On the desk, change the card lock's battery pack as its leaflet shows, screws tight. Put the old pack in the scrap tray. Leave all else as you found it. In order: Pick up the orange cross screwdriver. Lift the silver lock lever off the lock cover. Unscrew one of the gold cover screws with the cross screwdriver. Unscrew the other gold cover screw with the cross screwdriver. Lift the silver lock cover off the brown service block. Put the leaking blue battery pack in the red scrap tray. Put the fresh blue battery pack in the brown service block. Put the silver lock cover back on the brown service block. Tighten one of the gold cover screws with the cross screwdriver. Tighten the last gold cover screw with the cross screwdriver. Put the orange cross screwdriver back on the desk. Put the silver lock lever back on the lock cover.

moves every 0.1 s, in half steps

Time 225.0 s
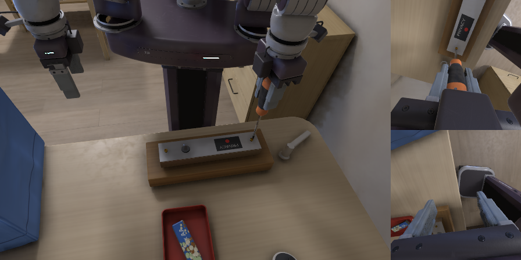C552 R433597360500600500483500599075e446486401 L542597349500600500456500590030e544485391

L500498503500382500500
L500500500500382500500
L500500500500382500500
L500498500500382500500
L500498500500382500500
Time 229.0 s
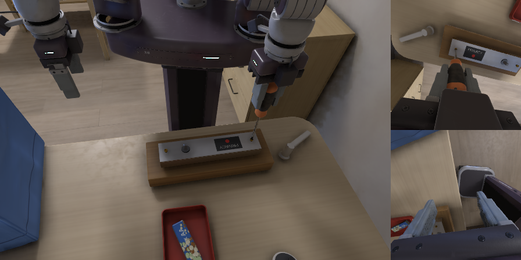C552 R433597360500600500483500599075e446486401 L542598349500600499401499485030e544485390

L501502502502620499500
L501502502500620500500
L501502502500622500500
L501502502500622500500
L501502502500620500500
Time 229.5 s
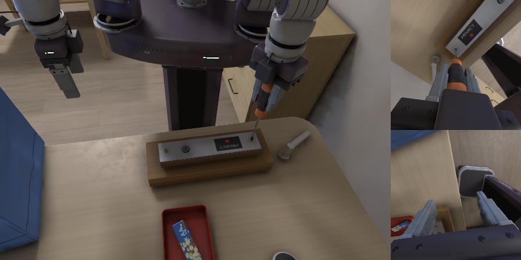C552 R433597360500600500483500599075e446486401 L542599349499600500444500583030e544485390

L501502502500620500500
L501502502500620500500
L501502502500622500500
L500502503500622500500
L500502503500620500500
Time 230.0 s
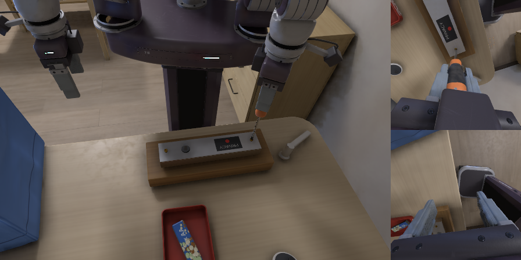C552 R433597360500600500483500599075e446486401 L542599349500600500550500587030e544485389

L501502502500612500500
L500496500500566500500
L500490500500508500500
L500488500500448500500
L500492500500404500500
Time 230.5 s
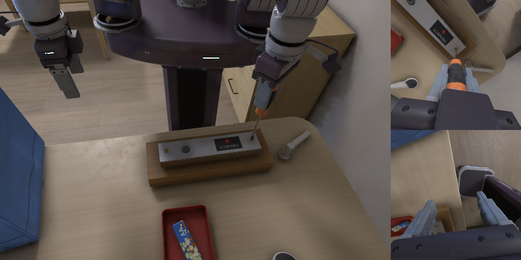C552 R433597360500600500483500599075e446486401 L542597349500600500560500580030e544485391

L500496500500386500500
L500500500500384500500
L500500500500382500500
L501498502500382500500
L501498502502382499500
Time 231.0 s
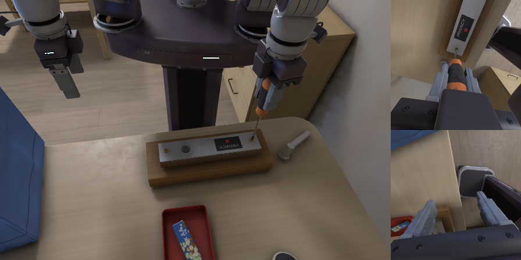C552 R433597360500600500483500599075e446486401 L542597348499600500456500590030e544485391

L500500503502384499500
L498500501500382500500
L500498500500382500500
L500498500500382500500
L500498500499382498500
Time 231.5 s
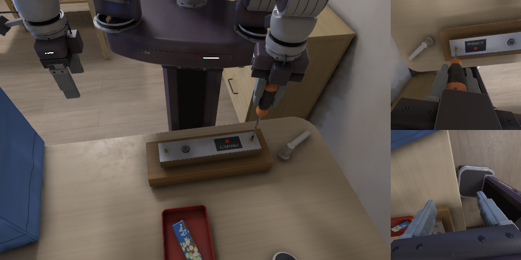C552 R433597360500600500483500599075e446486401 L542597348500600500400500502030e544485391

L500500503499382498500
L500500503500382500500
L501498502498382501500
L500498500498382501500
L500498500500382500500
